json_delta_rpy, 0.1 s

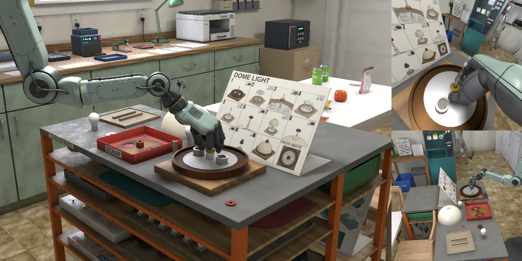R 651 -159 90, 25 22 -94, 65 -76 0, 22, tips 20 28 149, 20 85 150, 8 52 89, -13 48 80. Base. Camera 147 -1456 606, 32 90 -31, 94 -33 -1

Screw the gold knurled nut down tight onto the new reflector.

{"arm": {"rotation": {"roll": 0.1, "pitch": 0.0, "yaw": 4.9}}}
